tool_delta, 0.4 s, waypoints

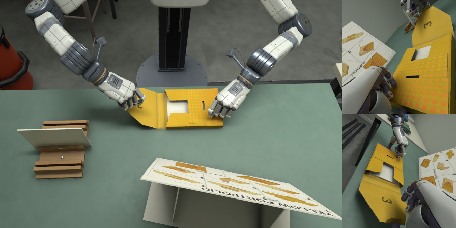R -116 757 486, 7 100 -2, 96 -8 -28, 30, tips 16 16 107, 16 78 108, 6 44 75, -10 41 66, -21 40 59. L 189 818 489, -20 96 -18, 70 27 66, 30, tips 16 -16 107, 16 -78 108, 6 -44 74, -10 -40 66, -22 -39 60. Camera 832, 3 86 51, 100 -3 0

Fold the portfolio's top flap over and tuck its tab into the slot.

R479479518488497521499t500501499i500500500m500500499r500500500l500500500 L502499502500500500499t501499500i499500500m500500500r500500500l500500500
